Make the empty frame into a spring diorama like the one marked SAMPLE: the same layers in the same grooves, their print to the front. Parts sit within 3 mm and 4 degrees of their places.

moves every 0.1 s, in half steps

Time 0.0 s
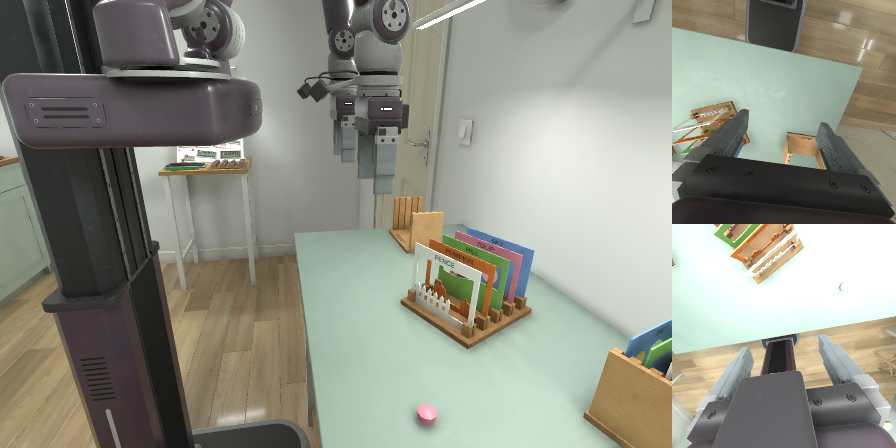C520 R516531390500600500517500401094e498407382 L505532452500600500483500599094e483408453

R497498499 L497498499
B499501498
B496503492
B493505483
B489508474
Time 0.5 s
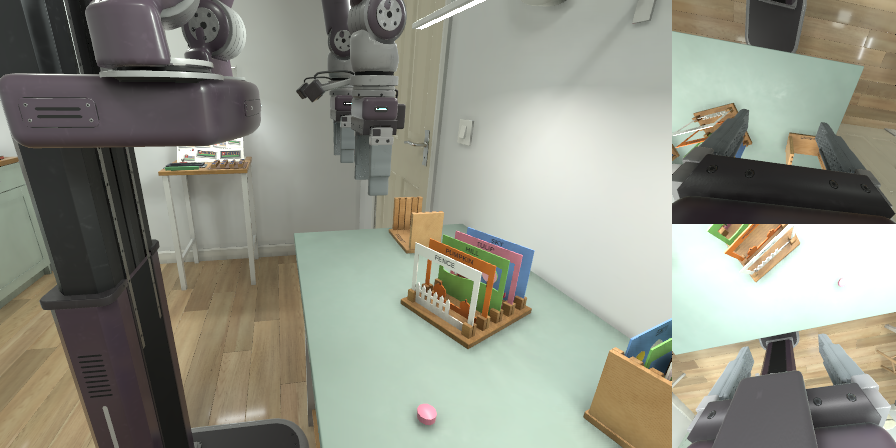C520 R514531388500600500513500401094e495407381 L505532450500600500487500599094e483407452

B485510466
B482513458
B479516450
B476518443
B474520438
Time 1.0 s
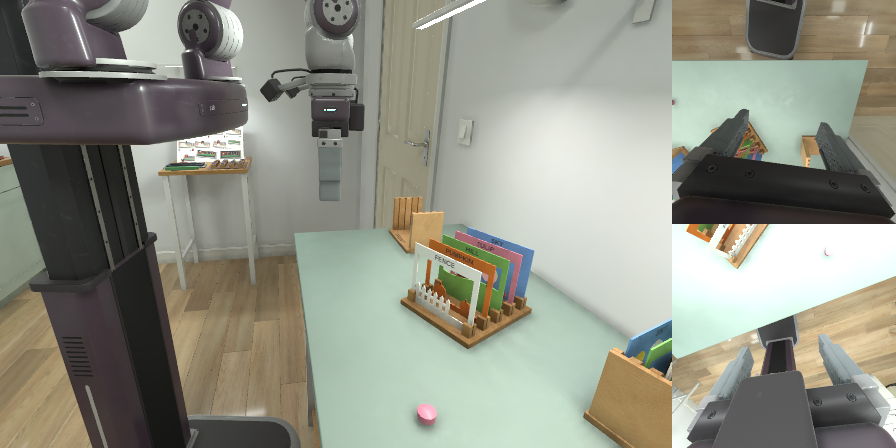C520 R497531380500600500496500400094e480407377 L499532443500600500505500600094e479407449

B471522432
B469524427
B468525422
B467527419
B466527417
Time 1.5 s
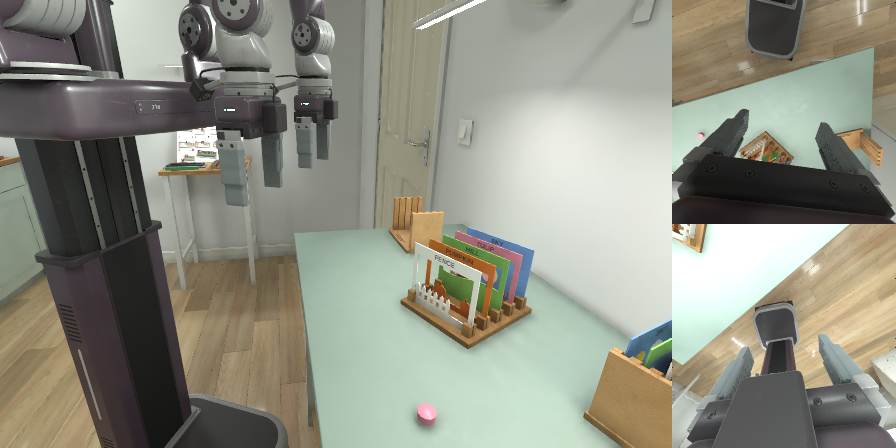C520 R469531375500600500468500405094e453407376 L489532434500600500532500595094e471407446

B465528415
B465528415
B465527417
B465527417
B467526420
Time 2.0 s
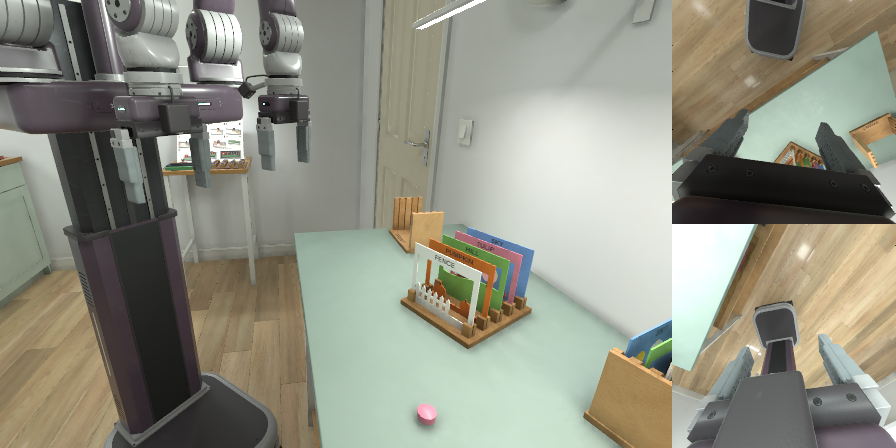C520 R438531377500600500441500420094e422407384 L475532428500600500560500580094e462408444

B468525423
B470524427
B471523431
B474520438
B477517445
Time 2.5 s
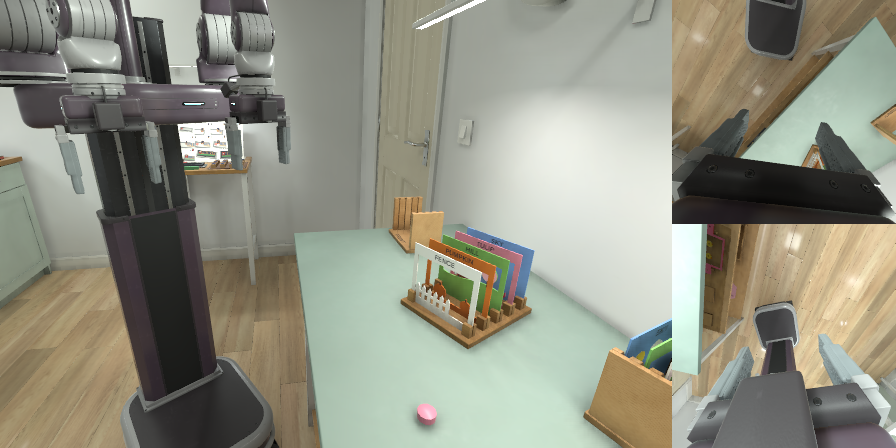C520 R414531387500600500422500437094e400407397 L463532427500600500578500563094e454407446

B479515451
B482513459
B486511467
B489508475
B493505483
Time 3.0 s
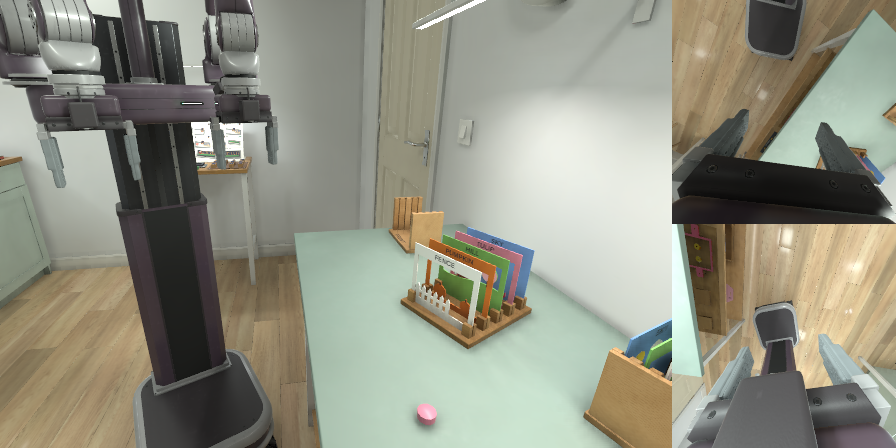C520 R404531394500600500415500447094e389407407 L456532427500600500585500552094e449407447

hold
R499500498
hold
hold
hold
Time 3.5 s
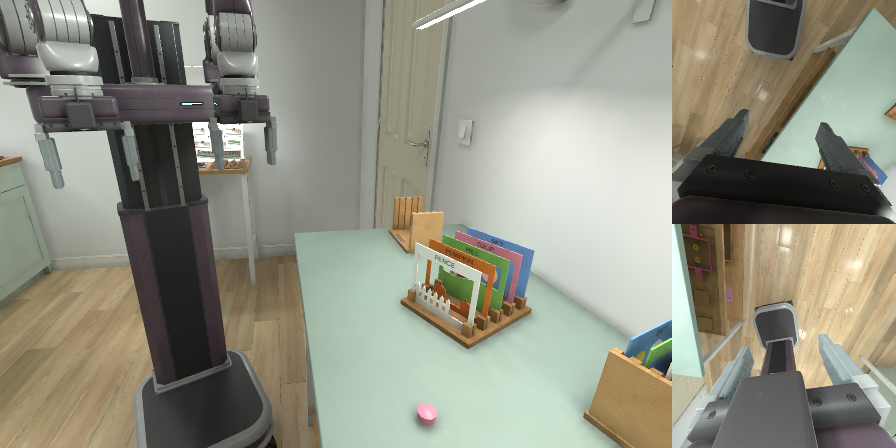C520 R403531393500600500415500448094e389407408 L456532426500600500586500552094e449407447

hold
R499500503 L499500503
R498506501e500508500 L498506501e500508500
R498518501e500518500 L498518501e500518500
R498528501e498530501 L498528501e500530500
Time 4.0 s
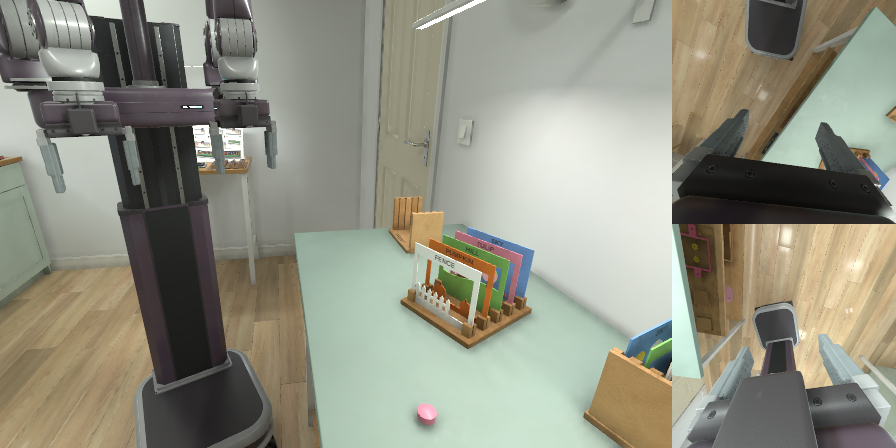C520 R403534394500600500415500448094e389409407 L456535426500600500586500552094e449409447

R499536503e500538500 L499536503e500538500
R499546503e504546498 L499546503e501546497
R499552503e506552494 L499552503e503552494
R498548501e503548496 L499548503e502548495
R498544501e500544500 L498544501e500544500
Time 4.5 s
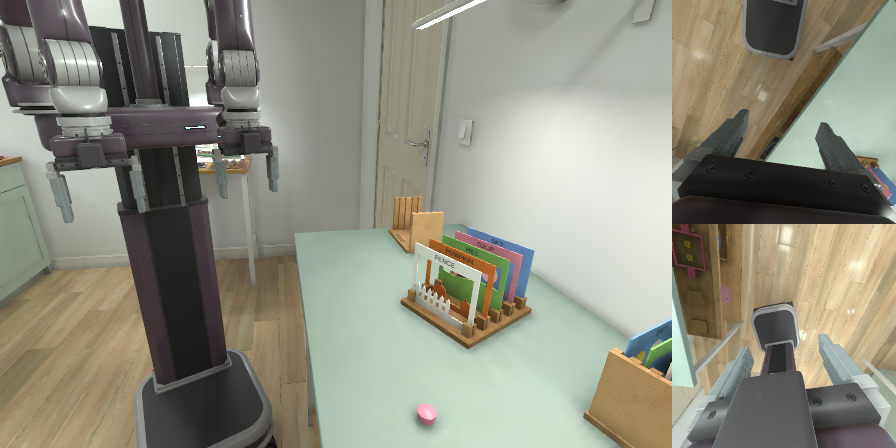C520 R403547394500600500415500448094e390422407 L456548427500600500586500552094e450421446

R499544503e500544500 L498544501e500546500
R499544503e502546499 L498544501e500546500
R499542503e500544500 L499542503e500544500
R498540501e498542501 L499540503e501542502
R498540501e498542501 L498540501e500542500
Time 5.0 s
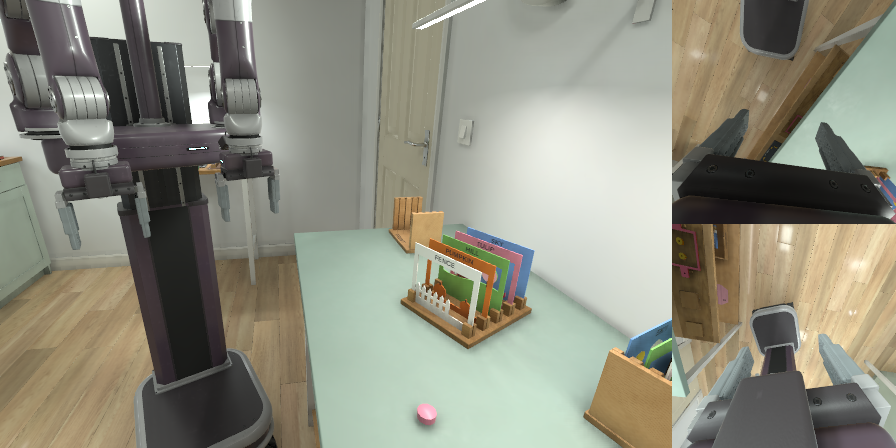C520 R403559394500600500415500448094e390433407 L456560427500600500586500552094e450433446

R498542501e500544500 L498542501e500544500
R499542503e500542500 L500542500e500544500
R499540503e500542500 L501540502e501542502
R499540503e500542500 L499540503e500542500
R498538501e498540501 L499538503e500540500
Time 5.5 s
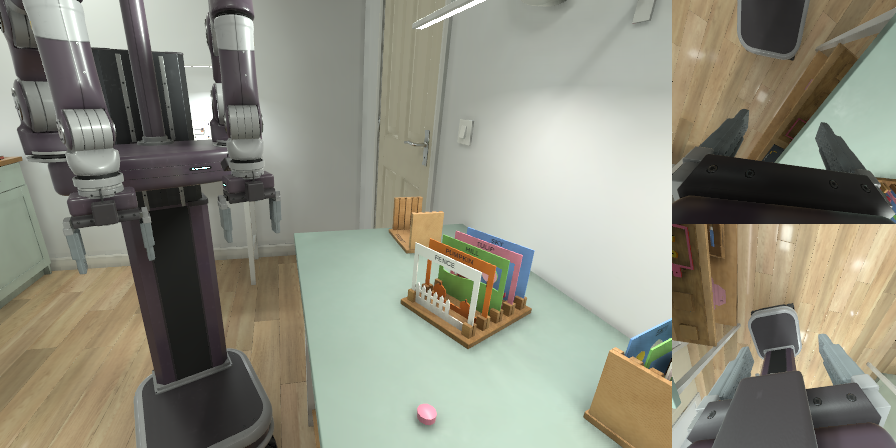C520 R403570394500600500415500448094e390445407 L456571427500600500586500552094e450445446

R500538500e500540500 L498538501e500540500
R498538501e500540500 L498538501e500540500
R499540503e500542500 L498540501e500542500
R499540503e498542501 L499540503e500542500
R498534501e496536505 L499534503e498536505
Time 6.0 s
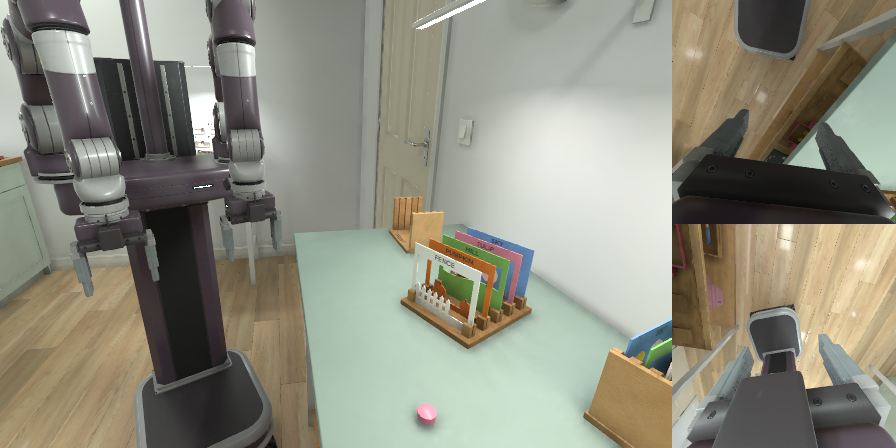C520 R403581394500600500415500448094e390456407 L456582427500600500586500552094e450456446

R498524501e494528506 L498524501e498528508
R499512503e497516504 L498512501e498516508
Le499506503
hold
hold
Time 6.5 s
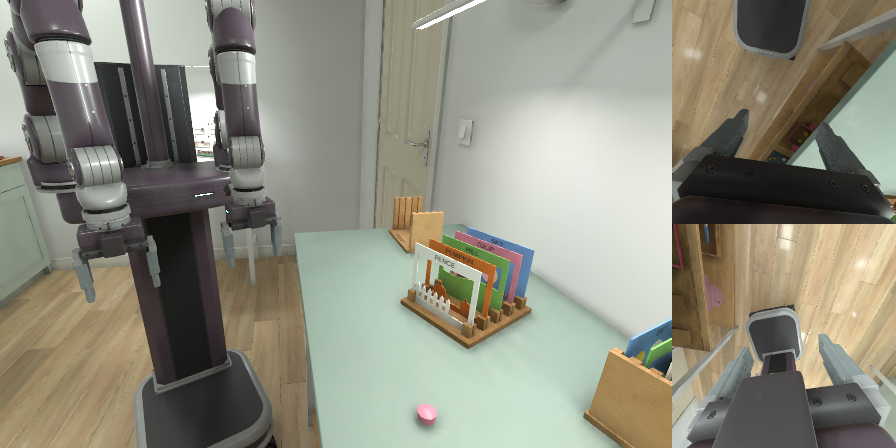C520 R403583394500600500415500448094e389459408 L456584427500600500586500552094e449460448

hold
R498500501
L500498500499502498460
L503494494498508496460
L508488485495514496460
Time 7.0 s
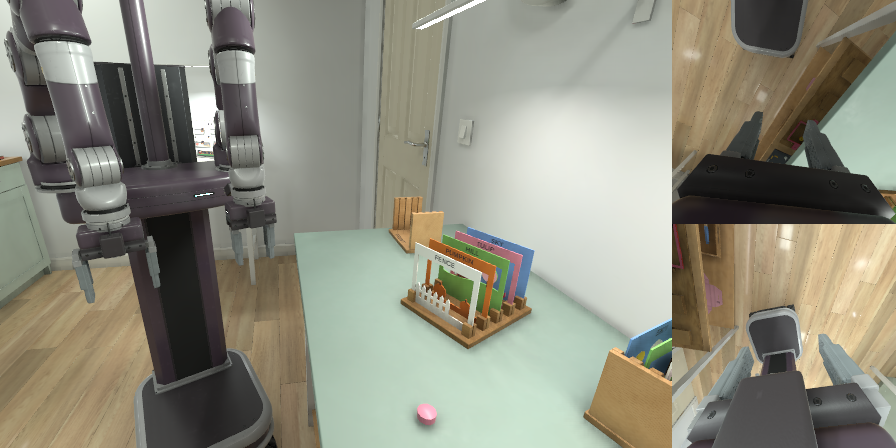C520 R403583394500600500415500448094e389460408 L457583425501600499588499548054e449459448

L513484474494522494468
L522480465493530490500
L526474456489538488500
L531468444487544484500
L535462438487548480500
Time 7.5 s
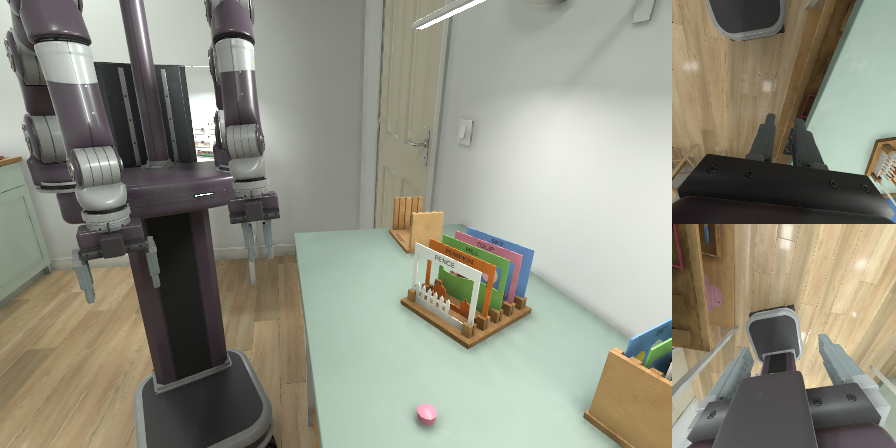C520 R403583394500600500415500448094e389460408 L463577413510599489598493518026e448457450

L537458434487552475500
L538452432486552474500
L536450433487550473500
L536448433489548472500
L537444430490546469500
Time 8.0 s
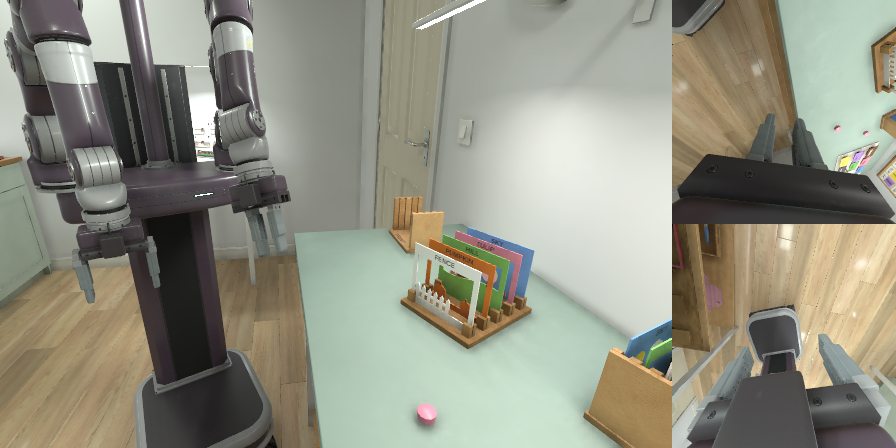C520 R403583394500600500415500448094e389460408 L473565395523593470591469474026e447455453

L537442430489544467500
L535438431491544466500
L537432430492544464500
L536430428491542462500
L536426424490542457500
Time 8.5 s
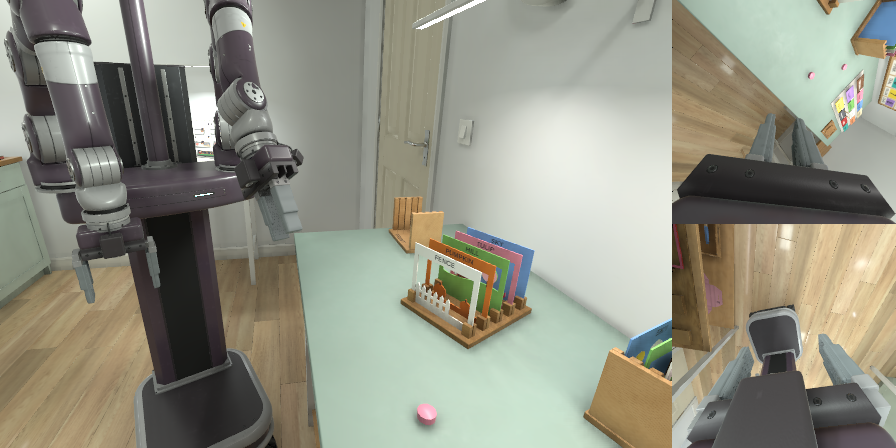C520 R403583394500600500415500448094e389460408 L483549376535580452560441446026e446455454

L538422420490542456500
L546420413487542455500
L559424411486542458500
L572432411483542459500
L588444423482542462500
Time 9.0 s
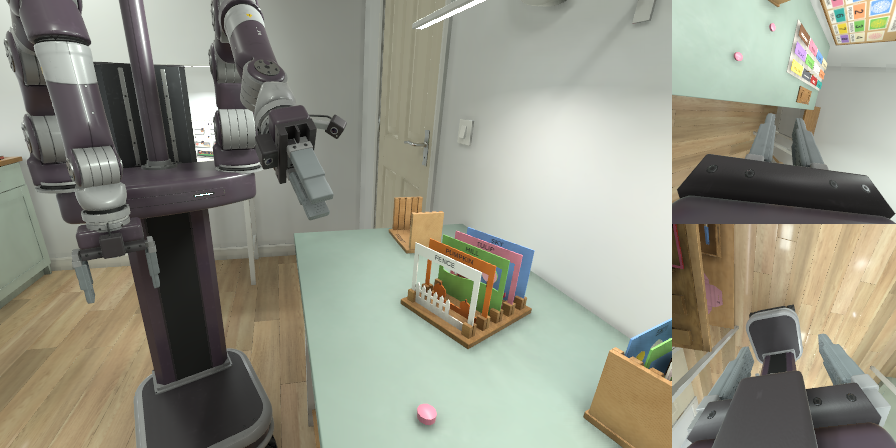C520 R403583394500600500415500448094e389460408 L498531352538559429510421440026e451461451

L602460445483542464500
L613478473488540466500
L617496502494536467500
L616510526498532467500
L612520546503528469500
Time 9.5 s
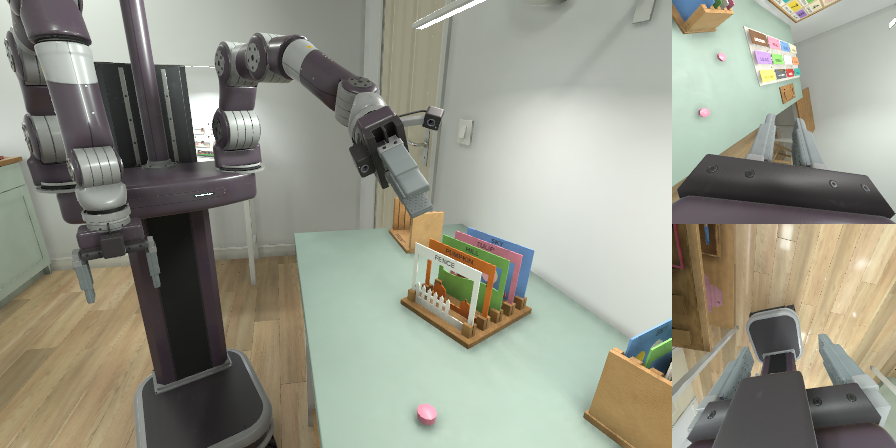C520 R403583394500600500415500448094e389459408 L528530350526545415466421448026e468480450

L606526565510524467500
L599528578515520465500
L593528584519516464500
L589528588522514465500
L581528590523512467500
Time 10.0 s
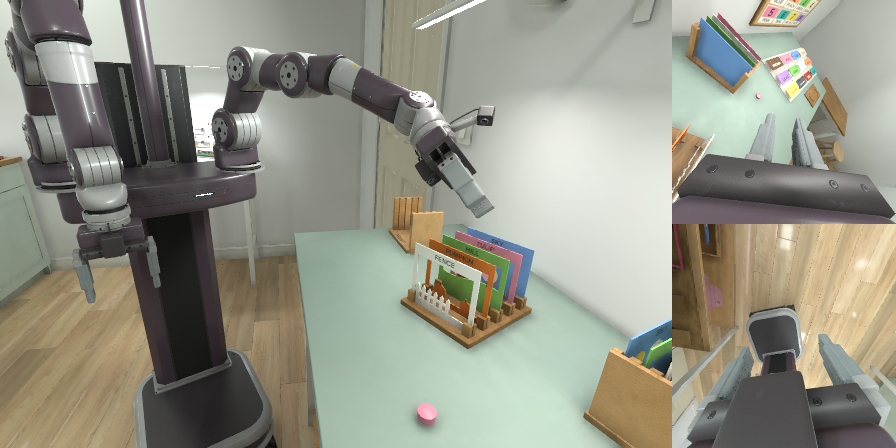C520 R403583394500600500415500448094e389459408 L553537371525551418436446446026e483487456

L574526590525510471500
Re503500501 L567524589524508473500e530516529
L561526592523506476500
L558524594524506478500
L556522595525506479500
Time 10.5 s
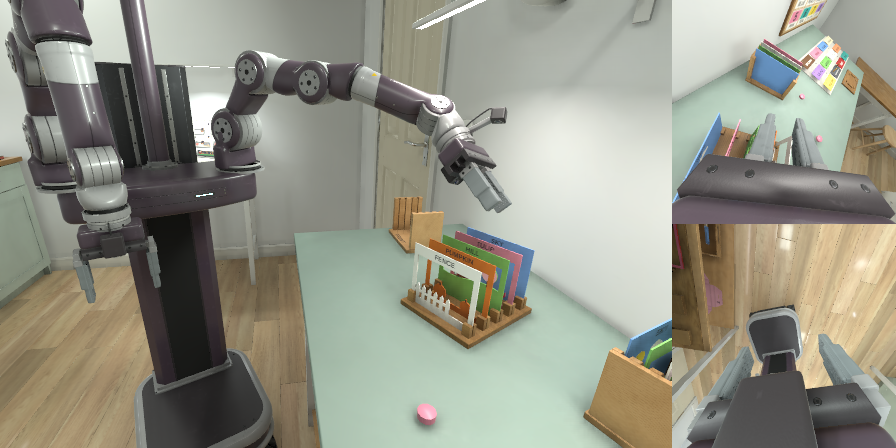C520 R403583394500600500415500448094e389459408 L571545395532561428422474444026e490491465

L551520593523504480500
L544522590523504483500
L539518584522502486500
L530514572519502489500
L523510558516502491500
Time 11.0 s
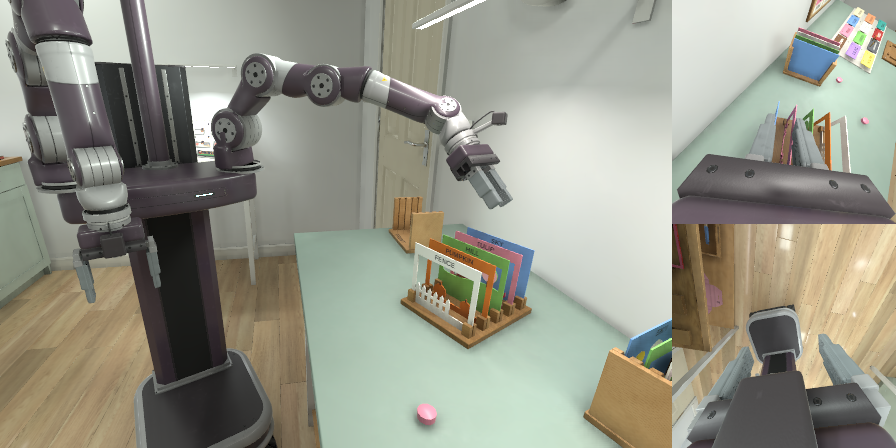C520 R403583394500600500415500448094e389460408 L582550417537569438417495444026e495492472

L515504540511502492500
L507502526
L501500511
L499498503502498499500
hold
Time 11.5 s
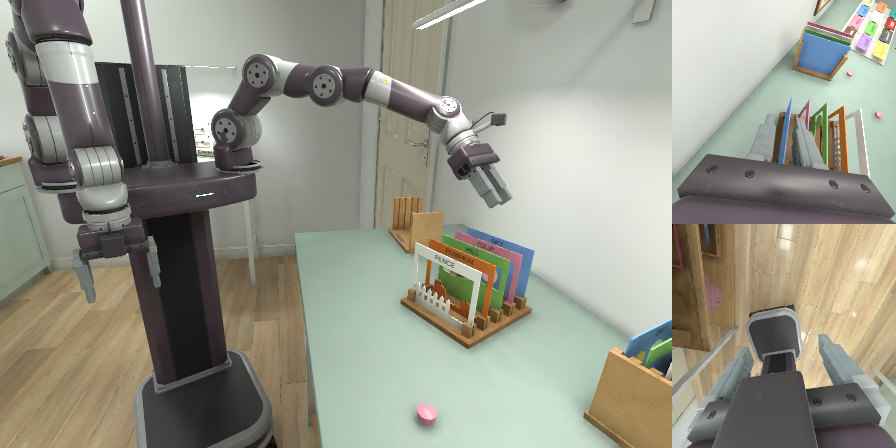C520 R403583394500600500415500448094e389460408 L584551421540571441417500444026e496492474

L496496500500500500500
L495500498
L494510497
L493520495501502502500
L493530490
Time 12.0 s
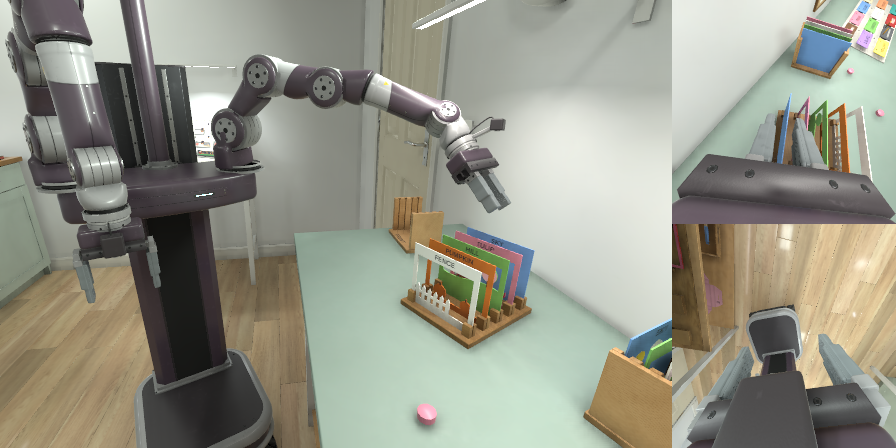C520 R403583394500600500415500448094e389460408 L583554421538571441416499445026e496493473

L492538489
Re502500499 L490544490501500502500e502532492
L492546493
L494544497
L496536500
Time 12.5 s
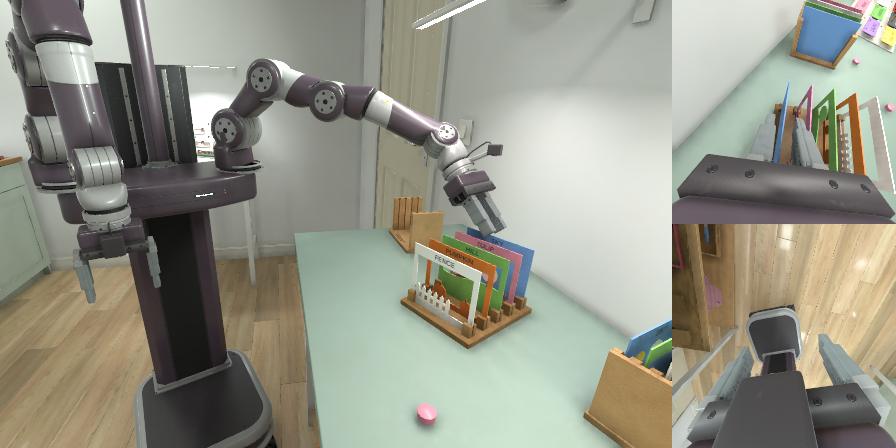C520 R403583394500600500415500448094e389460407 L582567418537572442416499445026e497501472

L498526501
L498518501
hold
hold
L496496502500502500500
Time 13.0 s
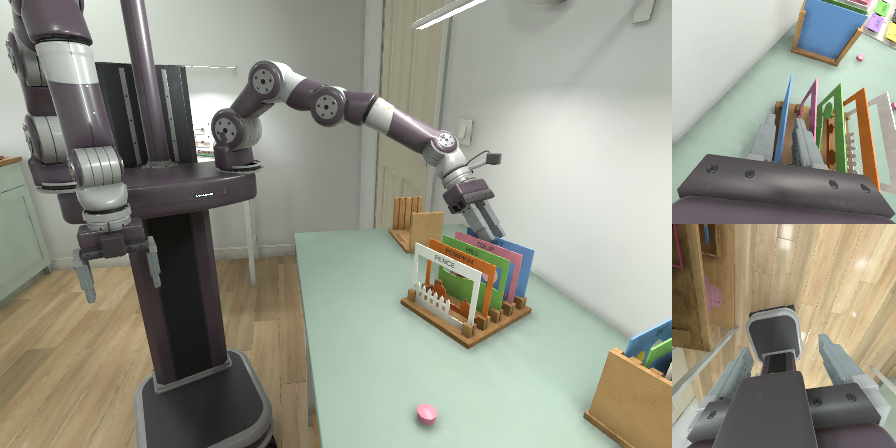C520 R403583394500600500415500448094e389459407 L582570418537572441416499445026e498503472

L496498502500502500474
hold
hold
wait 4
L497496499
L496494500
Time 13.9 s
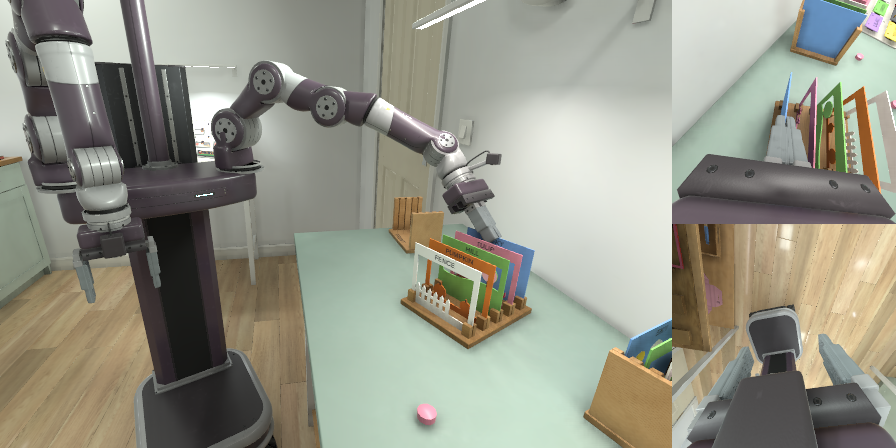C520 R403583394500600500415500448094e389459407 L582570418537572441416498446001e498504472

hold
hold
hold
L496480502
L496462502
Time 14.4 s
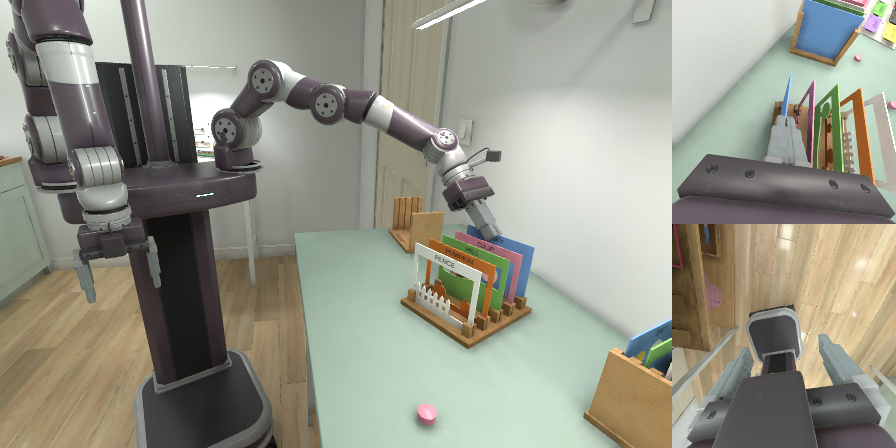C520 R403583394500600500415500448094e389459407 L582567418537572441416499446001e498502472

L496438505
L494420510499500498500
L492400527495502496500
L487392548490504494500
L484400570487508493500
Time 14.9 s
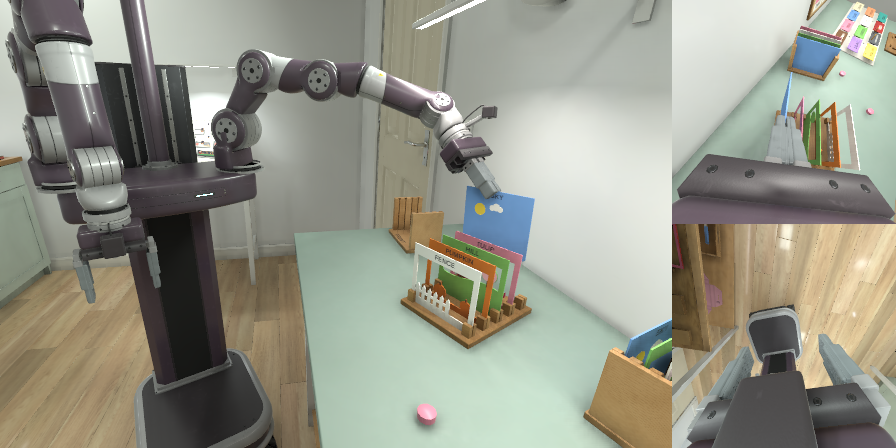C520 R403583394500600500415500448094e389459407 L580545426538568437415499447001e493489476

Re502500499 L480416588488512491500e471470556
L476440602489514492500e477482558
L474460612490516494500e485490560
Re500502500 L472474616494518497500e494498560
L472482620497518499500
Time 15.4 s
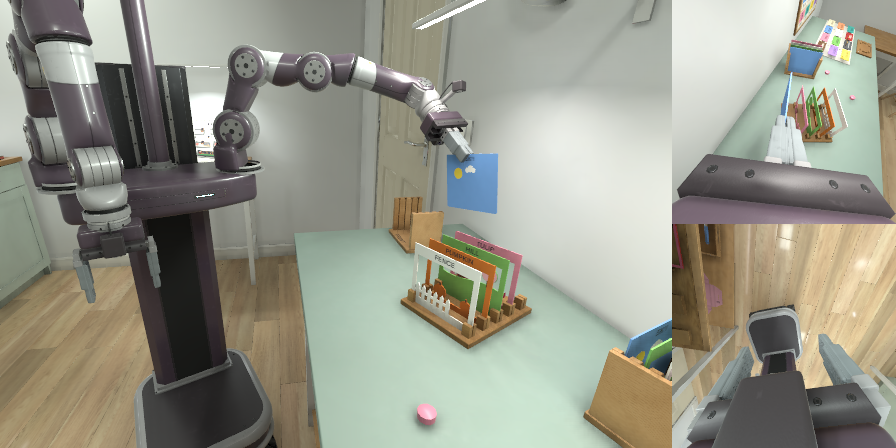C520 R403583394500600500415500448094e389460407 L574532454533559427409500459001e487484492

L472488620504520503500
L471494623509520504500
L474498623517522507500
L476504623523524508500
L480514609524520507500
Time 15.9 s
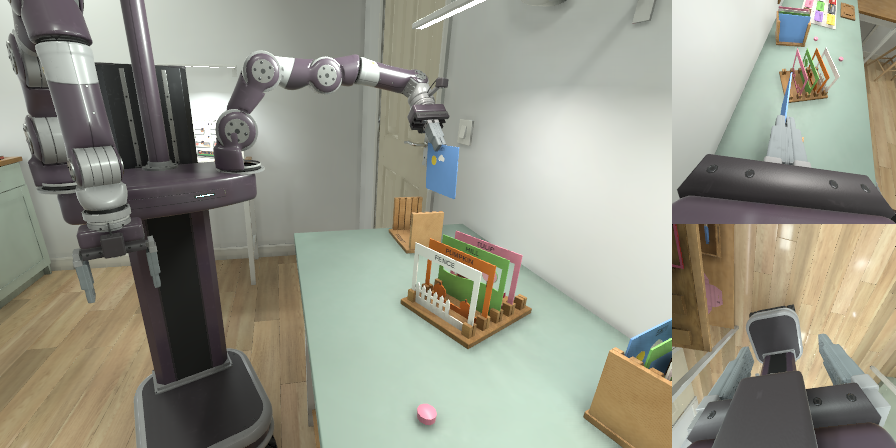C520 R403583394500600500415500448094e389460407 L568532486516569430403500477001e492485506

L483522591522516506500
L490528560515512503500
L494528535508506502500
L497518515
hold
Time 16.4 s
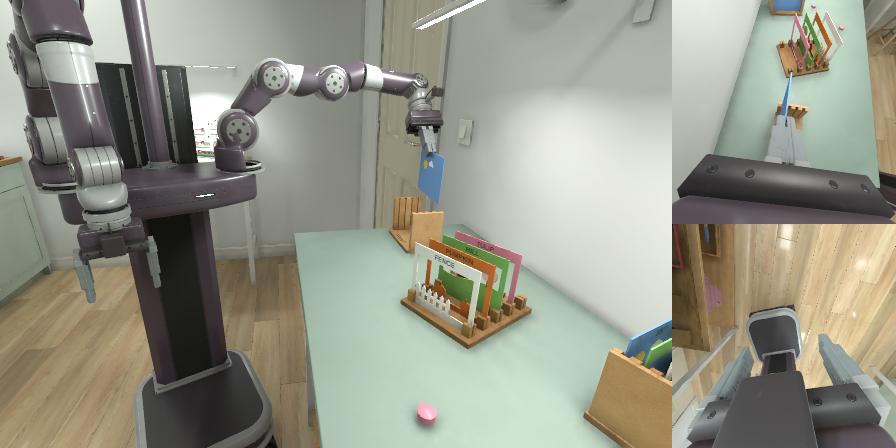C520 R403583394500600500415500448094e389460407 L567538497510576435401499484001e496490512

L496498502502500499500
hold
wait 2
L497498499
hold
L496500497
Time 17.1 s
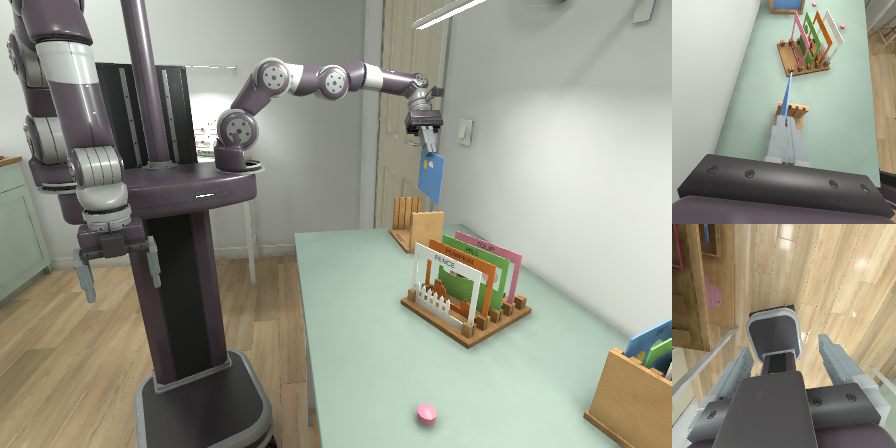C520 R403583394500600500415500448094e389460407 L567538497510576436401499484001e496489512

hold
hold
hold
L496506497
L496516493498502501500
L497518495
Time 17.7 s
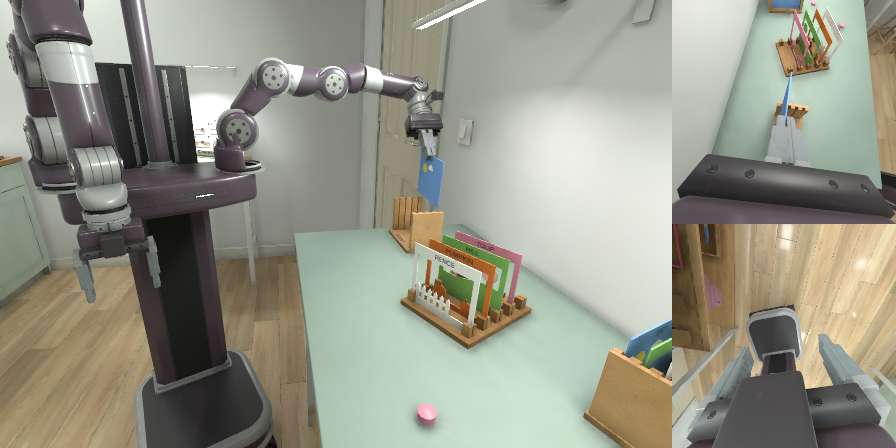C520 R403583394500600500415500448094e389460407 L566541496509576435401498484001e496490512

L498516496
L498510496
L497508495
L497508495
L497512499
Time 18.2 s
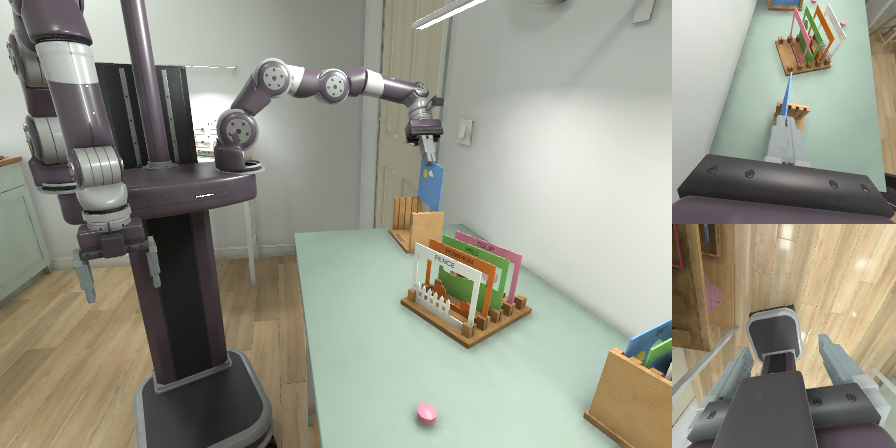C520 R403583394500600500415500448094e389460407 L567544495509576435401498485001e496492511

L497516506495500498500
L497520511492500498500
L496512509495500498500
hold
hold
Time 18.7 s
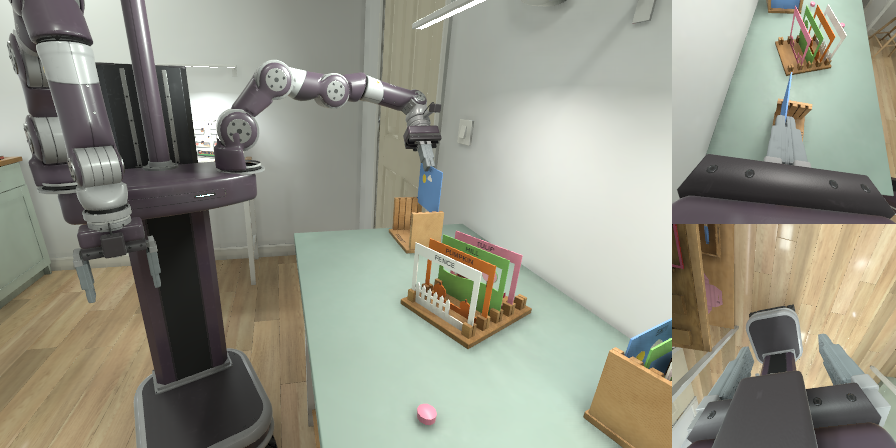C520 R403583394500600500415500448094e389460407 L566548496510573432401499485001e496494513

hold
L498498501
L498500501
L497514504497500499500
L497530506496500500500
L496554505
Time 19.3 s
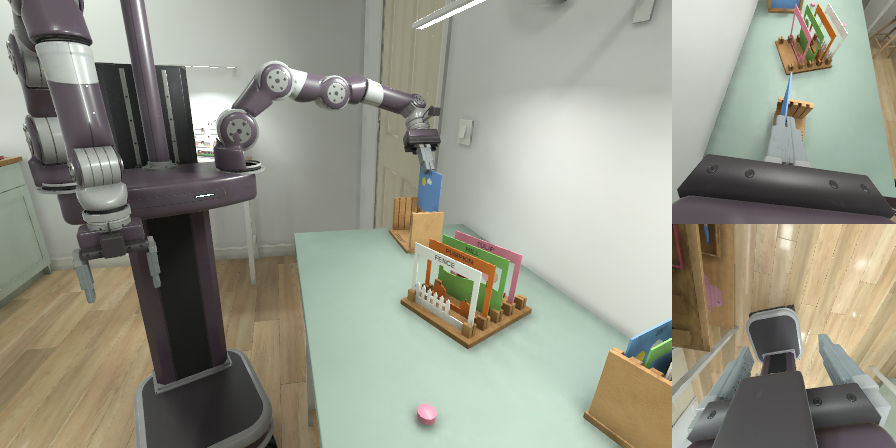C520 R403583394500600500415500448094e389460407 L566551497510572431401498485001e497497514

L497570504
L496570502500500500500
L496556502
L496540502
L496526502
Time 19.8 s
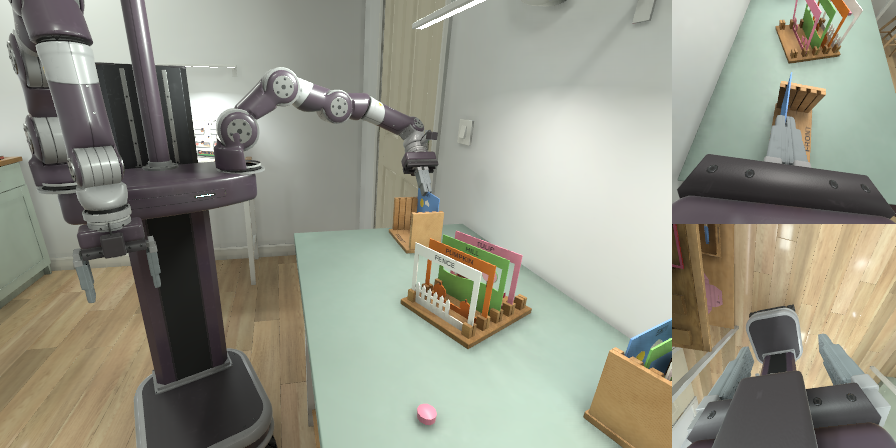C520 R403583394500600500415500448094e389460407 L566567497509571430401498485001e499505515

L498512501
hold
hold
L496498502
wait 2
L496498502502500499510
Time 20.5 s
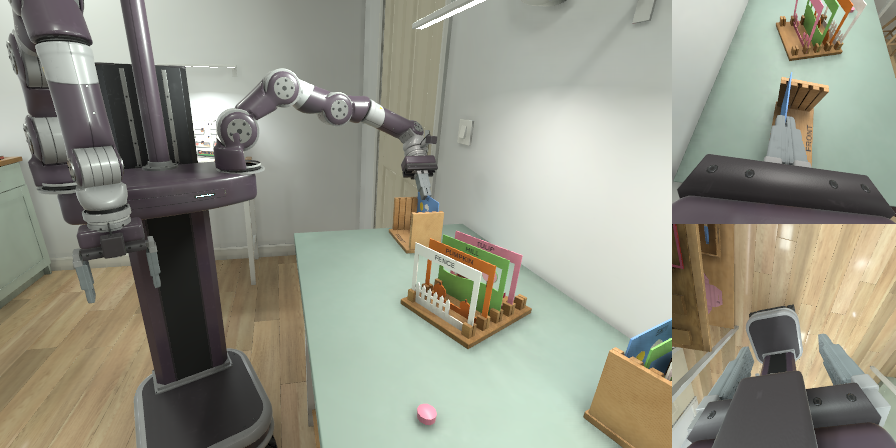C520 R403583394500600500415500448094e389460407 L566569497510571430401498485001e499506515

hold
hold
hold
L497488499
L497472499
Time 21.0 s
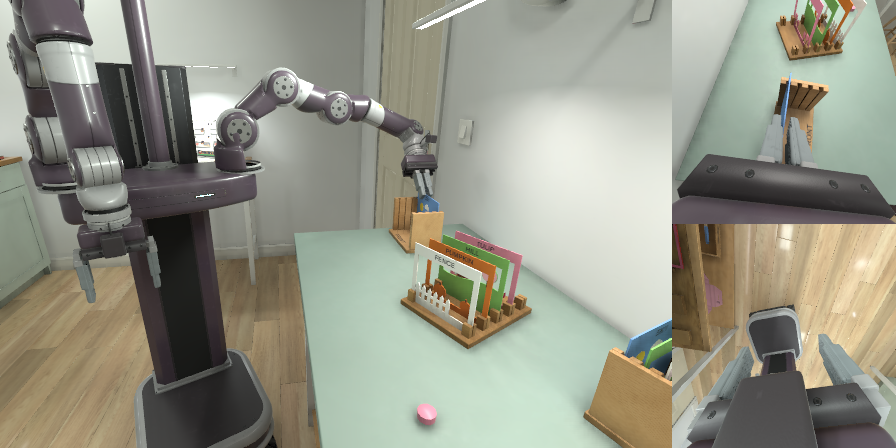C520 R403583394500600500415500448094e389460407 L566568497510571431401499485011e499506515

L497448495
L494424489497498499500
L492402473496496500500
L488390452491496500500
L486394428488492500515
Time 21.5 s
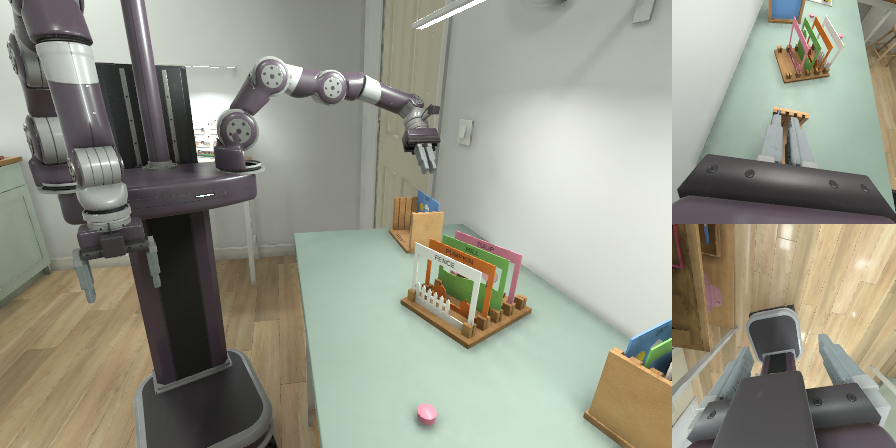C520 R403583394500600500415500448094e389460407 L565545490513569428402498481011e495492511

L486408407487488498500
L488432390489484497500
L490454380491482496500
L493472374494480497500
L497482369495480498500
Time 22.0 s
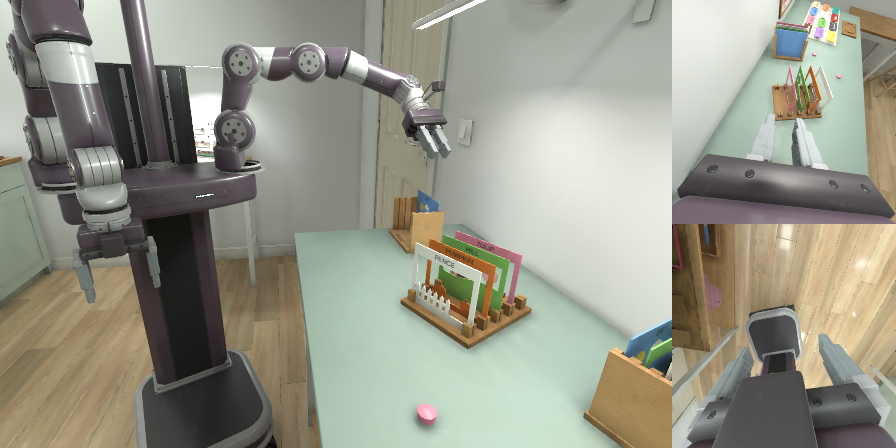C520 R403583394500600500415500448094e389460407 L564532459526563427406499466026e482478497

L502490369497482499500
L504498373503482501500
L502508374506482503500
L500516375507484505500
L500534382507486505500
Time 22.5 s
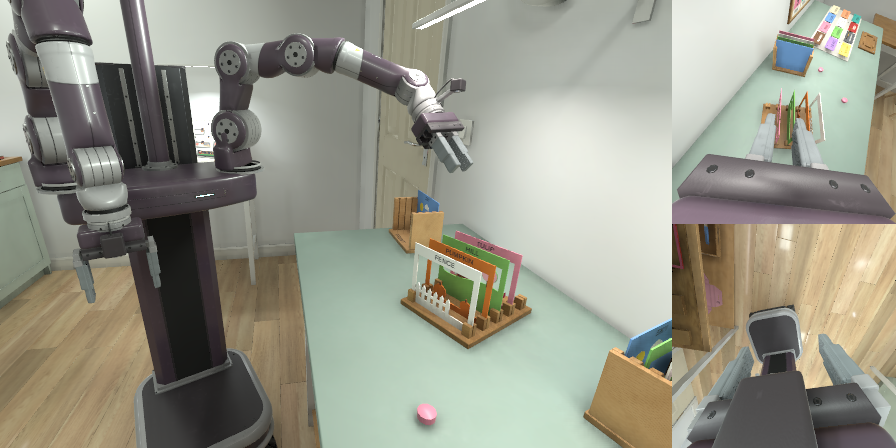C520 R403583394500600500415500448094e389460407 L565535426534568435412498452026e480476481

L500562395506488503500
L500580416505490502500
L500584441505492502500
L500572462
L497556479
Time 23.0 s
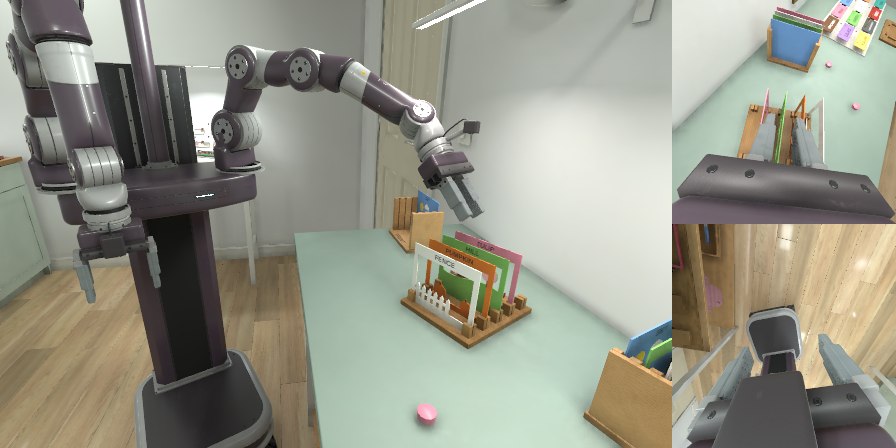C520 R403583394500600500415500448094e389459407 L565555408536572441416499447026e485484469

L496534489499498498500
L498514496
L497502499
hold
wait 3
L496496502
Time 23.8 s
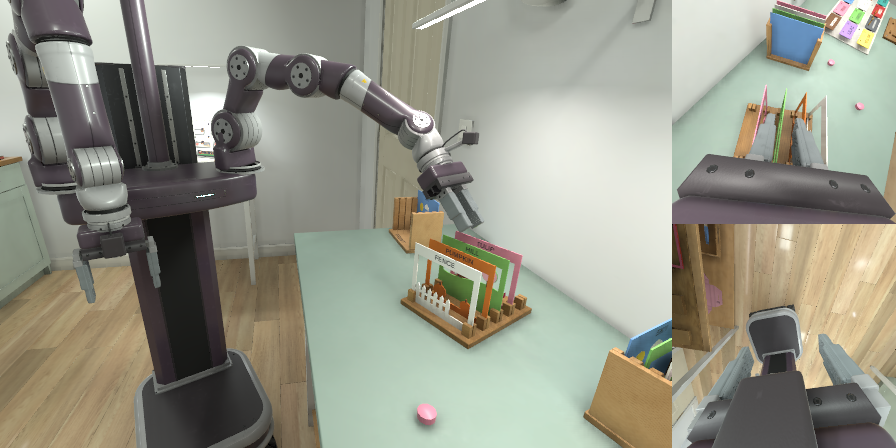C520 R403583394500600500415500448094e389459407 L565559407537572441416499446026e486487468

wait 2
L498498501
hold
L498498501
L496504502
L496514502
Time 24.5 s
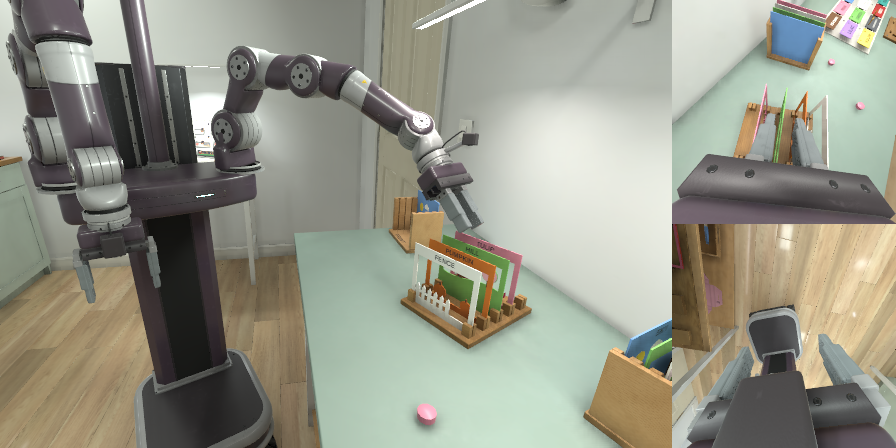C520 R403583394500600500415500448094e389459407 L565559408537572441416499446026e486487468

L498524501501500502500
L498530501
L498532501
L496532502
L496526502
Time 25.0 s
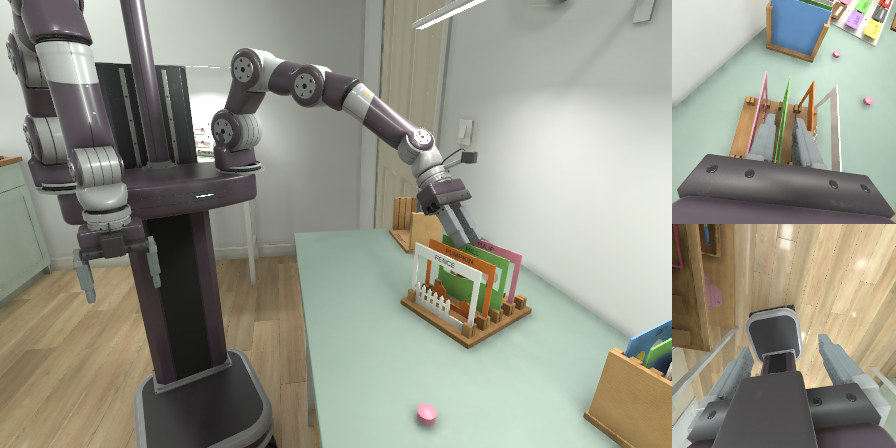C520 R403583394500600500415500448094e389459407 L565568408536572441416498446026e488492467

L498516501
L498508501
hold
hold
L496496500499500498474
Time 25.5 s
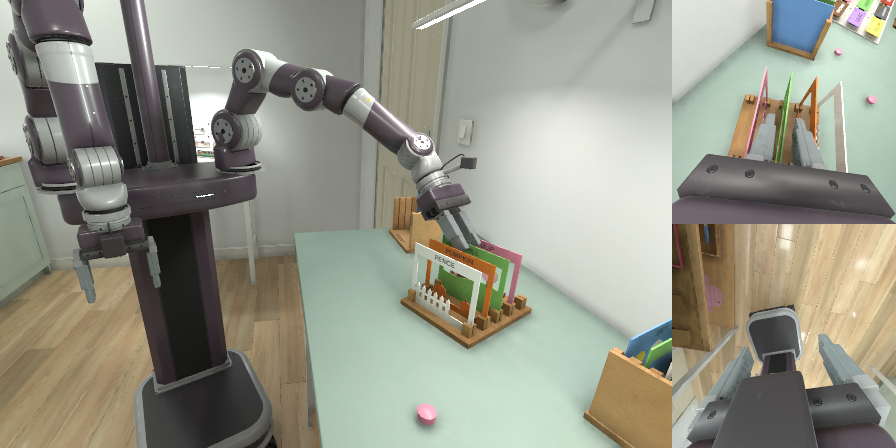C520 R403583394500600500415500448094e389459407 L565570408537572441416498446026e488494467

hold
hold
L498498501
hold
L498498501
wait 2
